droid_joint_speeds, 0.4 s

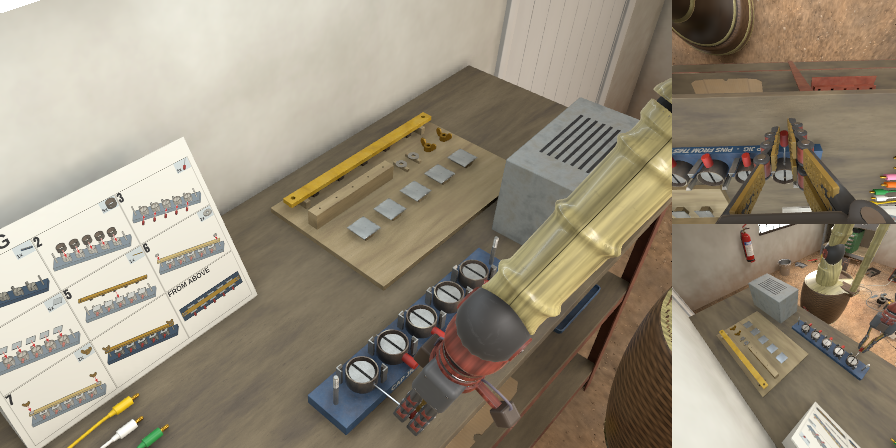R joints -73 11 33 99 -30 31 87, 261 507 896, 29 6 -96, -19 98 0, 12. Torso joints 190. Base. Camera -99 910 1740, 60 -44 -67, -59 -81 0

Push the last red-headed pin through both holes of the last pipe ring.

[0.04, 0.03, -0.01, -0.03, 0.01, 0.00, -0.05, 0.95, 0.000, 0.000, 0.000, 0.000]
